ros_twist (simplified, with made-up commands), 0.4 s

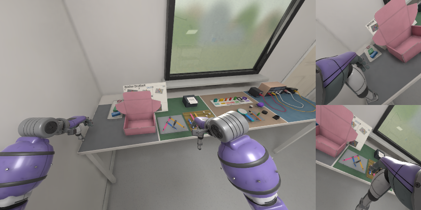R 450 -167 211, 0 0 -100, 100 0 0, 96, tips 15 -12 123, 21 106 124, 4 106 125, -13 107 122. L 481 389 173, 9 1 -100, -99 -7 -9, 73, tips 15 -3 125, 21 -90 126, 4 -91 125, -12 -91 122. Base. Camera 153 3 635, 77 3 -64, 3 -100 0

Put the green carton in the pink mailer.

right_twist: {linear: {x: 0.000, y: 0.000, z: 0.000}, angular: {x: 0.00, y: 0.00, z: 0.00}}
right_gripper: {position: 0.096}
right_thumb: {thumb_x: 0.000, thumb_y: 0.000, thumb_z: 0.000}
right_index: {index_x: 0.000, index_y: 0.000, index_z: 0.000}
right_middle: {middle_x: 0.000, middle_y: 0.000, middle_z: 0.000}
right_ring: {ring_x: 0.000, ring_y: 0.000, ring_z: 0.000}
left_twist: {linear: {x: 0.000, y: 0.000, z: 0.000}, angular: {x: 0.00, y: 0.00, z: 0.00}}
left_gripper: {position: 0.073}
left_thumb: {thumb_x: 0.000, thumb_y: 0.000, thumb_z: 0.000}
left_index: {index_x: 0.000, index_y: 0.000, index_z: 0.000}
left_middle: {middle_x: 0.000, middle_y: 0.000, middle_z: 0.000}
left_ring: {ring_x: 0.000, ring_y: 0.000, ring_z: 0.000}
cmd_vel: {linear: {x: 0.106, y: 0.009}, angular: {z: -0.011}}
